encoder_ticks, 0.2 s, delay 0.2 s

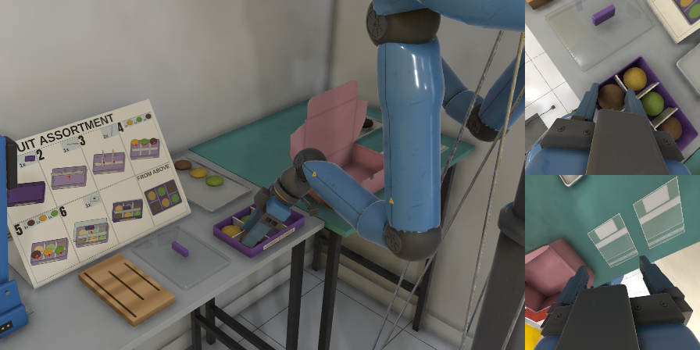R joints 3 21 92 0 -112 -3, 578 -239 127, 0 0 -100, 0 -100 0, 94. L joints 3 -21 115 -31 -76 64, 384 344 38, 25 52 -82, 90 -43 0, 49. Torso joints 728. Base. Camera -625 843 849, 77 -40 -50, -45 -89 3
2080,2292,3095,2049,770,2016,94,2084,1812,3355,1693,1178,2781,49,728,0,0,2048

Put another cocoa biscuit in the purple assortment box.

2080,2293,3095,2049,770,2016,94,2086,1812,3354,1693,1180,2780,64,728,0,0,2048
